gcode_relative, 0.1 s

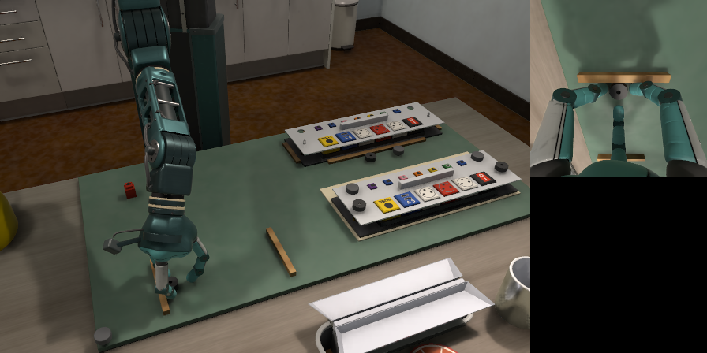R 459 150 780, 0 0 -100, -100 1 0, 38, tips 0 -28 152, 23 13 152, -24 14 153. Base. Camera 1004 403 1457, -79 -12 -61, -15 99 -1

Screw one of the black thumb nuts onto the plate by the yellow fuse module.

G91 G1 X0.2 Y0.1 Z-0.5 A0.0 B0.0 C0.0 S30.6
M100 (thumb) 0.0 1.5 -0.5
M100 (index) -2.0 -1.2 -1.0
M100 (middle) 2.6 -1.5 -1.0
